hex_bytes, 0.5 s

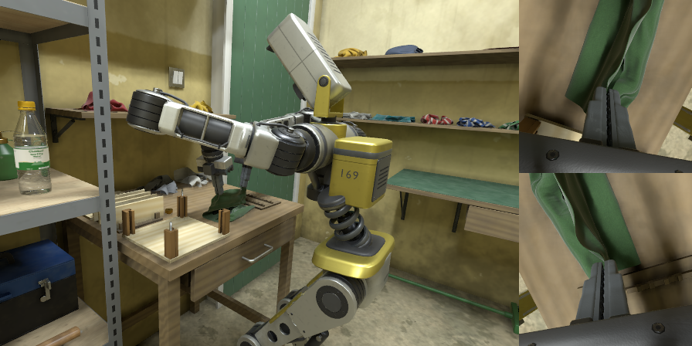R -44 287 1077, -15 97 -21, -70 4 71, 1. L -121 283 959, 15 97 21, 90 -4 -44, 2. Base. Camera 1182, 1 22 98, 100 -6 0

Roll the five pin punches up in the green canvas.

885A517B1800800800FFF8895AC7B3800800800FF2800800800
